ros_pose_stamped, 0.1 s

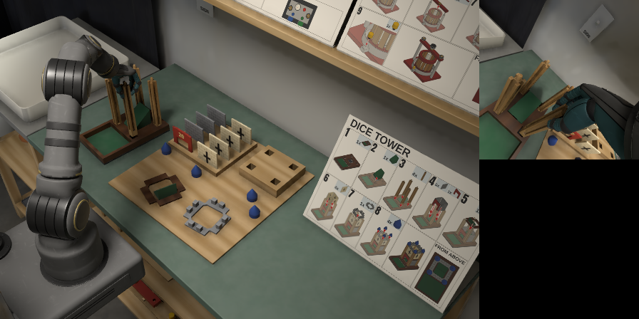R 467 353 190, -2 4 -100, 100 -3 -2, 13, tips 11 26 105, 18 52 104, 3 51 102. Base. Camera -201 -800 1119, 51 53 -68, 71 -70 0
pose: {position: {x: 0.4667, y: 0.3533, z: 0.1898}, orientation: {x: -0.716, y: -0.697, z: -0.005, w: 0.021}}
gripper: {position: 0.0126}
thumb: {thumb_x: 0.0113, thumb_y: 0.0264, thumb_z: 0.1054}
index: {index_x: 0.0179, index_y: 0.0521, index_z: 0.1041}
middle: {middle_x: 0.0031, middle_y: 0.0511, middle_z: 0.1024}
base: {forward: 0.0000, left: 0.0000, turn_left: 0.000}

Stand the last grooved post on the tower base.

pose: {position: {x: 0.4657, y: 0.3538, z: 0.1832}, orientation: {x: -0.703, y: -0.711, z: -0.008, w: 0.025}}
gripper: {position: 0.0003}
thumb: {thumb_x: 0.0119, thumb_y: 0.0400, thumb_z: 0.1013}
index: {index_x: 0.0178, index_y: 0.0459, index_z: 0.1018}
middle: {middle_x: 0.0035, middle_y: 0.0451, middle_z: 0.0997}
base: {forward: 0.0000, left: -0.0002, turn_left: 0.000}
